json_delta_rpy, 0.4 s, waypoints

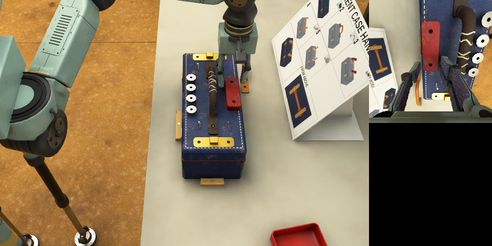R 689 147 966, 0 0 -100, -100 8 0, 43. Base. Camera 521 -524 1639, 4 62 -78, 100 -8 -1

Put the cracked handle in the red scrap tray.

{"arm": {"position": {"x": -7.0, "y": -5.0, "z": 38.7}, "rotation": {"roll": 0.2, "pitch": -0.1, "yaw": 0.0}, "grip": 0.30}, "base": {"forward": 0.1, "left": -0.4, "turn_left": 0.0}}
